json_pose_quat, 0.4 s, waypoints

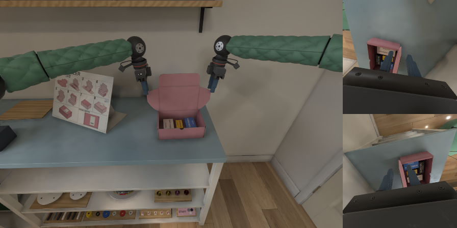R 870 -238 208, -2 13 -99, -100 -4 2, 37. L 858 103 208, -2 -12 -99, 100 4 -2, 36. Base. Head -2 35. Camera 150 -4 561, 81 -3 -58, -3 -100 0
{"right": {"position": [0.870, -0.238, 0.208], "rotation": [0.038, -0.719, 0.692, 0.053], "gripper": 0.037}, "left": {"position": [0.858, 0.103, 0.208], "rotation": [0.037, 0.692, 0.719, -0.050], "gripper": 0.036}, "base": [0.000, 0.000, 0.000], "head": [-0.033, 0.611]}

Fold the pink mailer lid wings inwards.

{"right": {"position": [0.871, -0.220, 0.160], "rotation": [0.035, -0.718, 0.693, 0.056]}, "left": {"position": [0.861, 0.083, 0.159], "rotation": [0.033, 0.692, 0.719, -0.053]}}
